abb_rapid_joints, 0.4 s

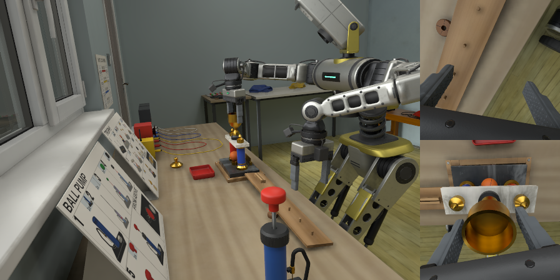R joints 96 32 -86 94 -84 97 51, 458 -115 221, 0 0 -100, 21 -98 0, 69. L joints 110 75 -123 122 -96 72 -30, 361 315 100, 7 -2 -100, -97 -23 -6, 97. Torso joints 338. Base. Camera 767 1084 463, -16 -95 -25, -98 18 -8
T_ROB_R: MoveAbsJ [96.4,31.6,-85.9,94.2,-84.0,97.1,51.3], vmax, fine, tool0;
T_ROB_R: g_MoveTo 68.8;
T_ROB_L: MoveAbsJ [109.6,75.2,-123.5,122.4,-95.8,71.8,-29.8], vmax, fine, tool0;
T_ROB_L: g_MoveTo 96.8;
Set_torso [338.3];
Set_base [0.0,0.0,0.0];

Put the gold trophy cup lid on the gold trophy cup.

T_ROB_R: MoveAbsJ [95.4,31.5,-84.2,94.2,-84.8,98.3,12.6], vmax, fine, tool0;
